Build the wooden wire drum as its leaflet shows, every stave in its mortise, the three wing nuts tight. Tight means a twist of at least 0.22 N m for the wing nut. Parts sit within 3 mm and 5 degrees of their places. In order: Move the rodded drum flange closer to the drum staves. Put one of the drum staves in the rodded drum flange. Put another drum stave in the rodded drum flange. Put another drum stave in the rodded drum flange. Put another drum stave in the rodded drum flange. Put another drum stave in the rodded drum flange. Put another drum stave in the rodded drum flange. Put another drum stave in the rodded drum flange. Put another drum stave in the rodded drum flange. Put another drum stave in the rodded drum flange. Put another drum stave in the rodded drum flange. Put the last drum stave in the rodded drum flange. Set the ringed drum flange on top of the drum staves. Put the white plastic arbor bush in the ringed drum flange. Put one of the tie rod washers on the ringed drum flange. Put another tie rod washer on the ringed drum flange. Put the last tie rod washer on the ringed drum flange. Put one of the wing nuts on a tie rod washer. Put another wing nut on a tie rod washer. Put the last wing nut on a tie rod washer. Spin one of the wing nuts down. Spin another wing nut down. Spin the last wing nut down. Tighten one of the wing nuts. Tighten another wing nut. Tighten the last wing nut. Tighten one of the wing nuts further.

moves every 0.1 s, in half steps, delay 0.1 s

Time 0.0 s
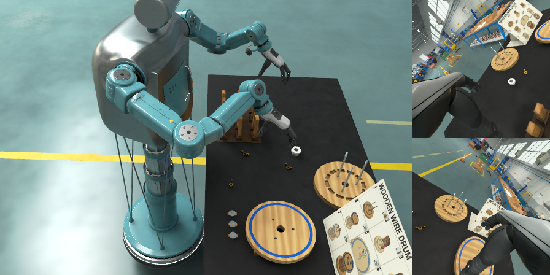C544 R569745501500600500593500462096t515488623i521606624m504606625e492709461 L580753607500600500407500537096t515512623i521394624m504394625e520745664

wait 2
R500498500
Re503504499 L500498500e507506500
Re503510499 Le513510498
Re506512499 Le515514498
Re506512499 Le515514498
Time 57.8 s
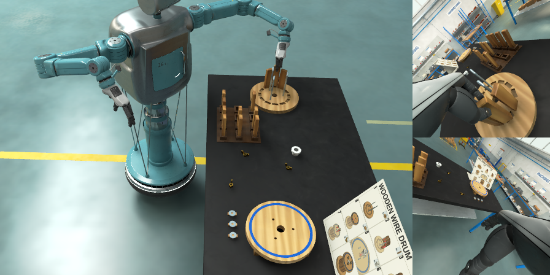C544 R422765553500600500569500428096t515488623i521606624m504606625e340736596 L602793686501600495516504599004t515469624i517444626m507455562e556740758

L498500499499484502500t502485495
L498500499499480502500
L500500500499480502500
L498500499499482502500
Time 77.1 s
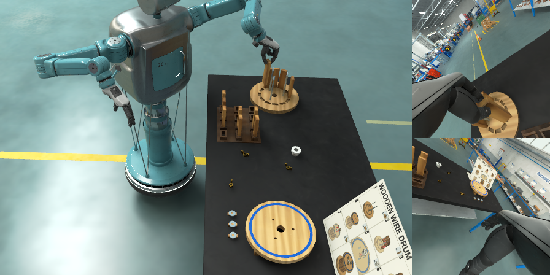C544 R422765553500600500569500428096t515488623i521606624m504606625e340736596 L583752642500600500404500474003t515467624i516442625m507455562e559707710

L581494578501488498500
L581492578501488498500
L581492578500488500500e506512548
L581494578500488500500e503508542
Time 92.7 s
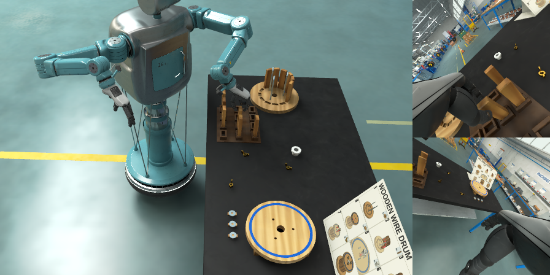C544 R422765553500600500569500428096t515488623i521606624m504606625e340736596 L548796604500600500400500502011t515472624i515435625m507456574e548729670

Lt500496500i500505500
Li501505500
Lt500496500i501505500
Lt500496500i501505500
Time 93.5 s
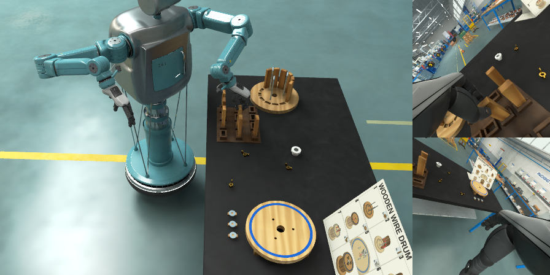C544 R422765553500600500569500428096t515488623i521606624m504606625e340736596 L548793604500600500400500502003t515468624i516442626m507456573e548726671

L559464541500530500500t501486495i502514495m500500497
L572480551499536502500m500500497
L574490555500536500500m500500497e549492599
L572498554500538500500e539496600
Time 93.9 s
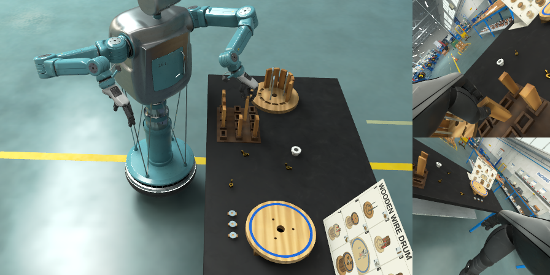C544 R422765553500600500569500428096t515488623i521606624m504606625e340736596 L558786612500600500402500521002t515467624i516442625m507456569e556722685

L573498552500538500500t502487496m500500497
L575500553502538501500
L575500553500538500500m500500497
L573500552500538500500
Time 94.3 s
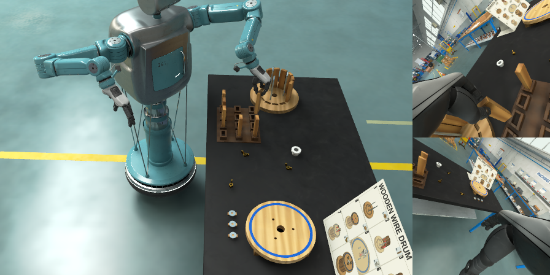C544 R422765553500600500569500428096t515488623i521606624m504606625e340736596 L576785624500600500413500550002t515467624i516442625m507456566e565724711

L572500554500538500500m500499497
L575500553500538500500e503516575
L575502553500538500500e501512564
L575502553500538500500e498514553
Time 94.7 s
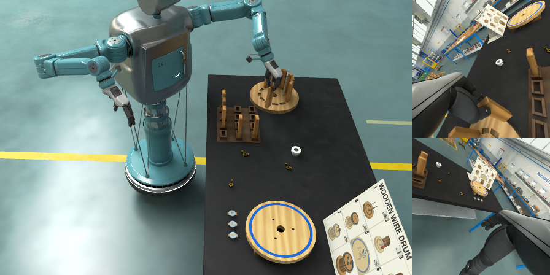C544 R422765553500600500569500428096t515488623i521606624m504606625e340736596 L591785635500600500430500571003t515467624i516442625m507455563e565727726

L573506552500536500500e497520543
L572510551498536499500e499520528
L556516542499530497500e500518514
L535522527501520498500e501520506
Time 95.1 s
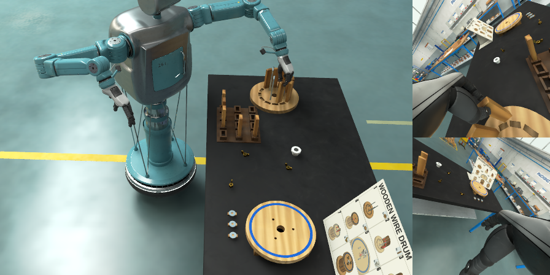C544 R422765553500600500569500428096t515488623i521606624m504606625e340735596 L606787646500600499450500587003t515467624i516442625m507455563e565731733

L516524512e502512497
Le502506497
hold
hold
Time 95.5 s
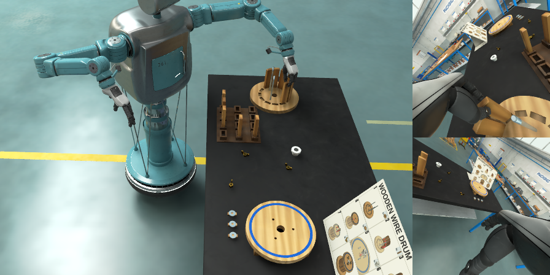C544 R422765553500600500569500428096t515488623i521606624m504606625e340736596 L609791648500600500456500590003t515467624i516442625m507455563e565733733

hold
L498506503497502498500
L499512506495504497500
L499512506
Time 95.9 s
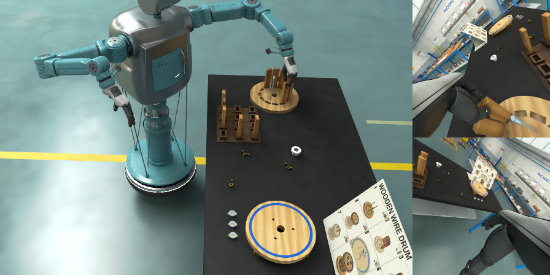C544 R422765553500600500569500428096t515488623i521606624m504606625e340736596 L609791649501600499457501590003t515467624i516442625m507455563e565734734

L499508502
L500508500
L500508500
L500512500
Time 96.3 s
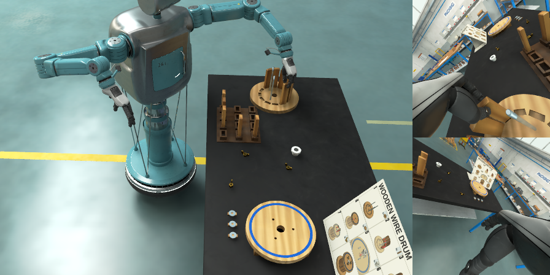C544 R422765553500600500569500428096t515488623i521606624m504606625e340736596 L609793649501600498457502590003t515467624i516442625m507455563e565734735

L500516500
hold
hold
hold
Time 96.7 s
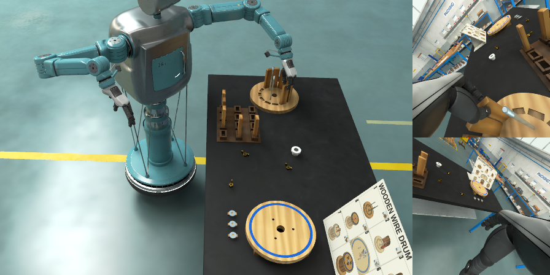C544 R422765553500600500569500428096t515488623i521606624m504606625e340736596 L609795649501600498457502590003t515467624i516442625m507455563e565735735

Lt501490497i502510496
Lt500497499i500504499
Lt500501500i500499500
Lt500501500i500499500
Lt500502500i500498500
Lt500502500i499498500
Lt500506500i499493500m500500502
Lt500511500i499488500
Lt500513500i500485500m500501507
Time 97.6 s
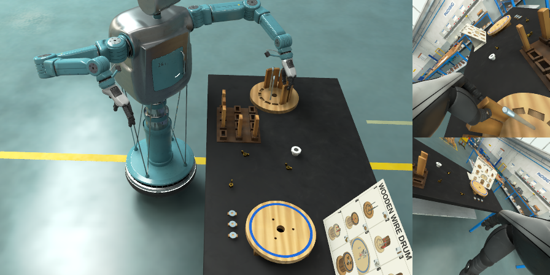C544 R422765553500600500569500428096t515488623i521606624m504606625e340736596 L609795649501600498457502590010t515471624i515438625m507455563e565735735

Lm500503506
Lm499501508
hold
L500496500
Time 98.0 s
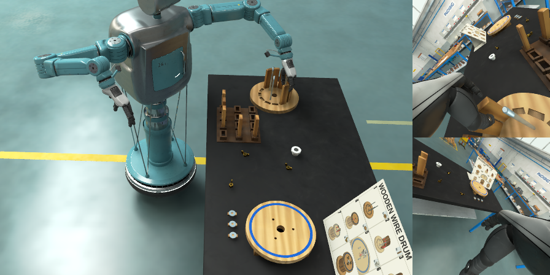C544 R422765553500600500569500428096t515488623i521606624m504606625e340736596 L609795649501600498457502590028t515483624i515423625m506457572e565735735

L500476500
L496456495499502502500m500500501
L474452474500506500500
L449462450500512500500
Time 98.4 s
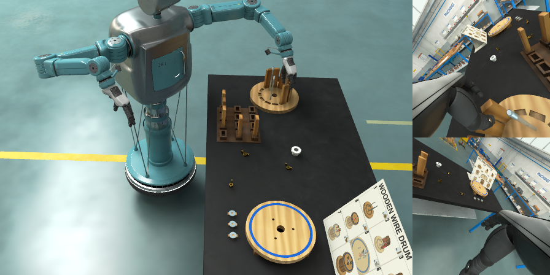C544 R422765553500600500569500428096t515488623i521606624m504606625e340736596 L608790649501600497458503591029t515484624i515423625m506457574e565733734

L428478430500516500500e505478461
L422490421502516501500
L418496419502516501500
L418498419500518500500
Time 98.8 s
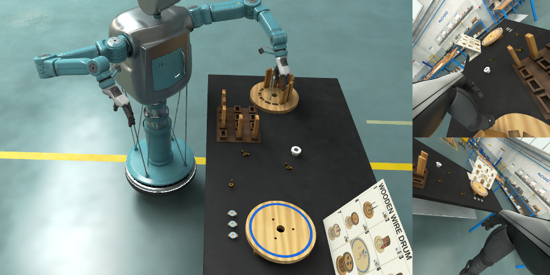C544 R422765553500600500569500428096t515488623i521606624m504606625e340736596 L593785634501600498468502595029t515484624i515423625m506457574e566729725

L418500419500518500500
L418500419500518500500e496486430
L417500418502518501500
L416500420500518500500
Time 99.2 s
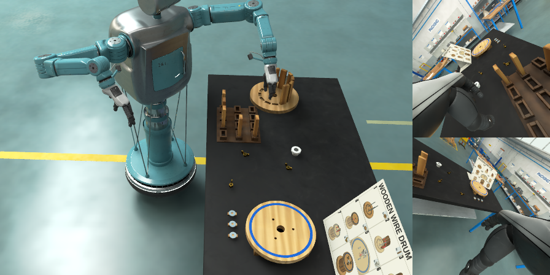C544 R422765553500600500569500428096t515488623i521606624m504606625e340736596 L578785619501600499479501598029t515484624i515423625m506457574e566728715

L417502421500518500500
L418502419500518500500e479498419
L418504419502518501500e473498418
L422512424500516500500e471506421
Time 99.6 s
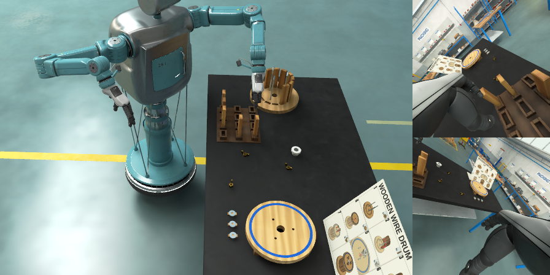C544 R422765553500600500569500428096t515488623i521606624m504606625e340736596 L559785600500600500494500600029t515484624i515423625m506457574e561727693

L440526442500512500500e475514438
L460538461499508502500e482520456
L481546481
L494544494
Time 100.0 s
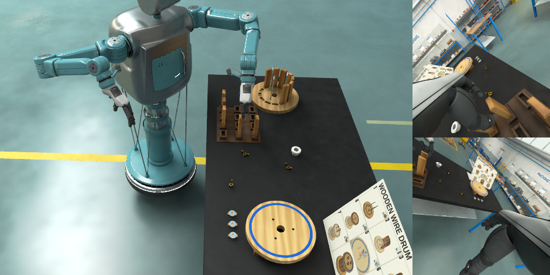C544 R422765553500600500569500428096t515488623i521606624m504606625e340736596 L548792589500600500502500600029t515484624i515423625m506457574e557731683

L500528500
hold
hold
hold
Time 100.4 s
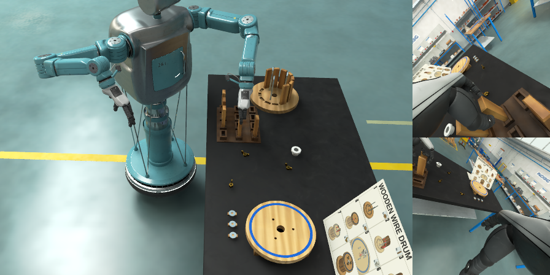C544 R422765553500600500569500428096t515488623i521606624m504606625e340736596 L547796589499600500502500600029t515484624i515423625m506457574e557733683

Lt500495501i500505500
hold
Lt500495500i500505500
Lt500495500i500505500
Lt500495500i500505500
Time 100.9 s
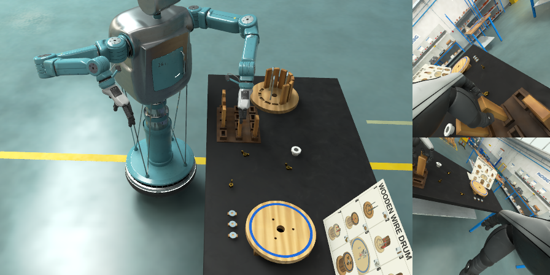C544 R422765553500600500569500428096t515488623i521606624m504606625e340736596 L547796589499600500502500600022t515480625i515427625m506457574e557733683

Lt500496500i500505500
Lt500495500i500505500
Lt500497499i500503499
Lt501492498i501508498m500500498
Lt501487496i501513496m500500497
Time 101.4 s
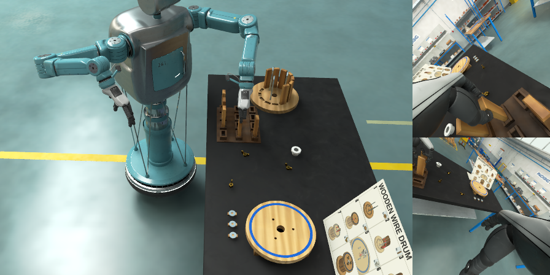C544 R422765553500600500569500428096t515488623i521606624m504606625e340736596 L547796589500600500502500600016t515475625i515431626m506457574e557733683

L500488500t501486496i502514496m500500497
L500464500t501486496i502515496m500500497
L509450515500494500500t501486497m500500497
L529450541500480500500m500500497
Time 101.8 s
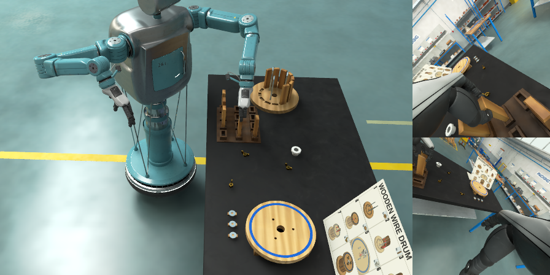C544 R422765553500600500569500428096t515488623i521606624m504606625e340736596 L547793589500600500502500600014t515474624i516432625m506456571e557731683

L545464568501470498500m500500497e522458568
L554480580500464500500e523464577
L556492584500462500500m500500497e521476576
L558498585502460501500e516486576
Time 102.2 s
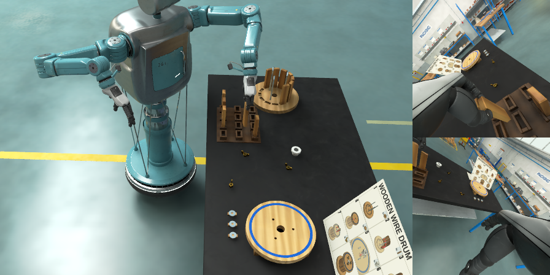C544 R422765553500600500569500428096t515488623i521606624m504606625e340736596 L557785603500600499479501598014t515474624i516433625m506456567e562723700

L558500585502460501500m500500497e513492574
L558500585502460501500e510498575
L556500584500460500500e507502572
L556500584501460498500i502514496m500499499e504504570
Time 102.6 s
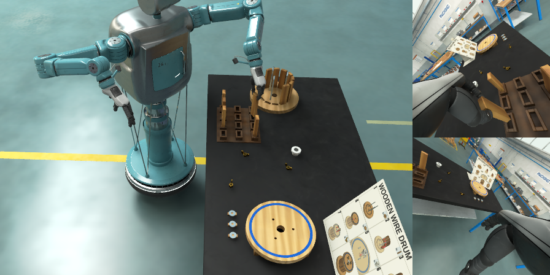C544 R422765553500600500569500428096t515488623i521606624m504606625e340736596 L568785619500600500455500589014t515474624i516433625m506456564e564722712

L556500584501462498500e500504568
L556502584502462501500e498508564
L556506581502462501500e495508561
L554512580502462501500
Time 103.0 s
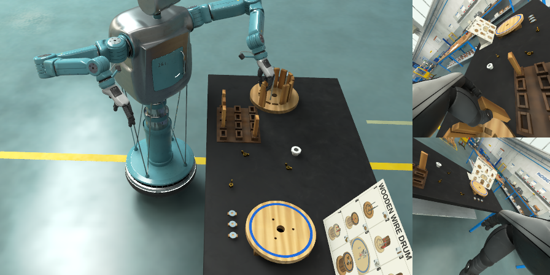C544 R422765553500600500569500428096t515488623i521606624m504606625e340736596 L581786639500600499429500571015t515474624i516433625m506455563e564724730

L543516564501470498500
L527524540501482498500
L513522517500492500500
L506512506502496501500
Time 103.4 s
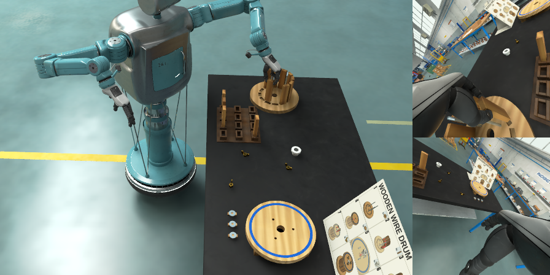C544 R422765553500600500569500428096t515488623i521606624m504606625e340736596 L588789650500600500418500557015t515474624i516433625m506455563e564727736

hold
hold
L497506501
L496512502
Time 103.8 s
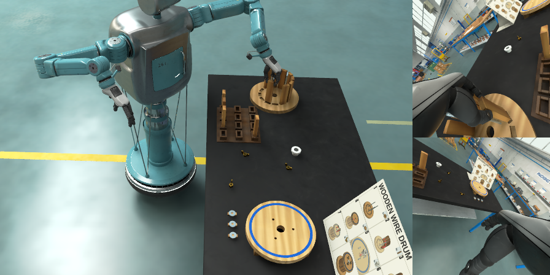C544 R422765553500600500569500428096t515488623i521606624m504606625e340736596 L589790650500600500417500556015t515474624i516433625m506455563e564727736

L498512503
L500510500
L500508500
L500508500
